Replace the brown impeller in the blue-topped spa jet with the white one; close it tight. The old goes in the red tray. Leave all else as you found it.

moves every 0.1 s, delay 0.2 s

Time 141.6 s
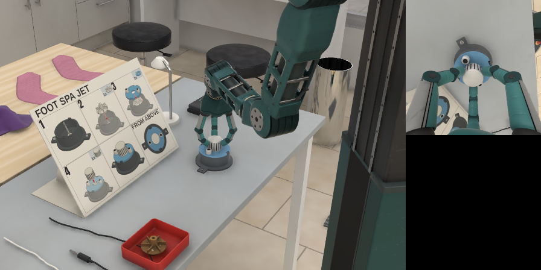C530 R511708604500600500505500400037t500473652i522513652m476514652e542648527

R501500500500521500500t500518493
R500500499500536500500
R500500499499547500500t500517493
R500500500499553500500t500519492i478487488m524486487
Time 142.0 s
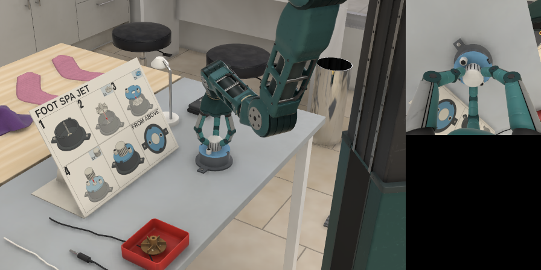C530 R511708603499600500475500403035t500474652i522513652m477513652e540647529

R500500500500556500500t500521491i475486486m527484485
R500500500500556500500t500523489i473484483m530482482
R500500500499556500500t500524488i471483482m531482481
R500500501499555500500
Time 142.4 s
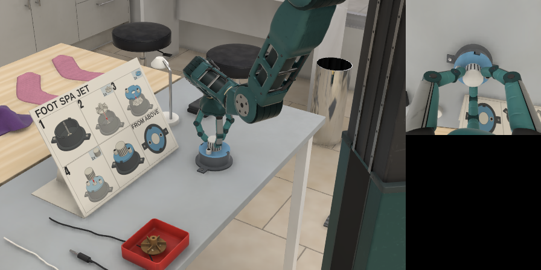C530 R511708603499600501413500451035t500474652i522512652m477513652e531642539

R501500501499556500500
R501500501499556500500
R501500501499555500500
R501500501499556501500
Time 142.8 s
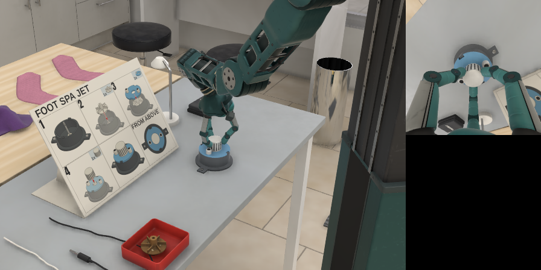C530 R511708603500600500405500531035t500475651i522513651m477513652e525631554

R502500501500556501500
R502500501500556501500
R502500501500556501500
R502500500500553501500
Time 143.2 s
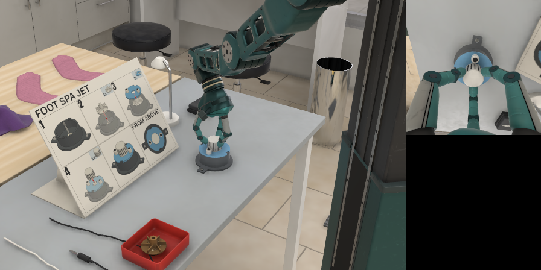C530 R511708603500600500458500591035t500475651i522513652m477513652e527622564

R502500500500548501500
R502500500500542501500
R502500500500537501500
R502500499500533501500
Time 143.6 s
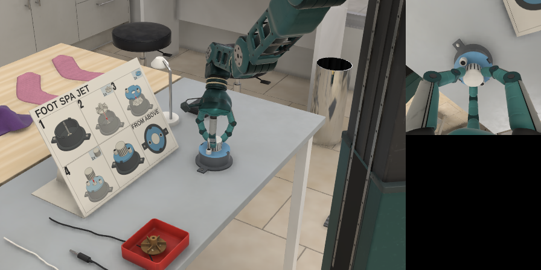C530 R511708604500600500527500596035t500474651i522513652m477513652e535628562

R502500499501530501500
R502499499501527500500
R502499499500524500500
R502500499500520501500
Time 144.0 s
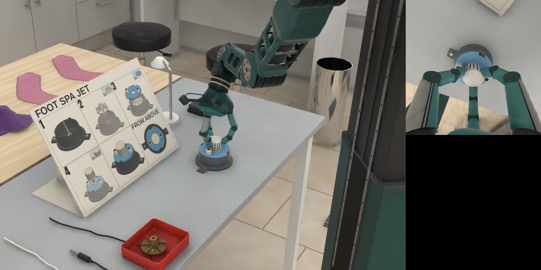C530 R511708604500600500564500577035t500474651i522513652m477513652e539634556

R502500500501518501500
R501499500501514500500
Ri469482481m528483483
hold
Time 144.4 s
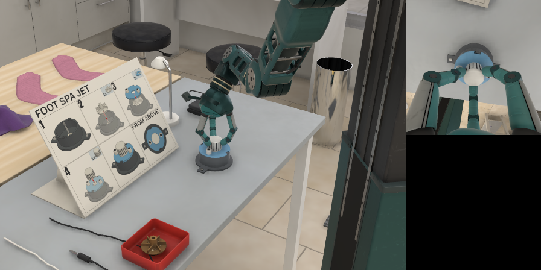C530 R511708603500600499579500561035t500475651i523514652m479512651e541637552

R501500501501504501500
hold
hold
hold
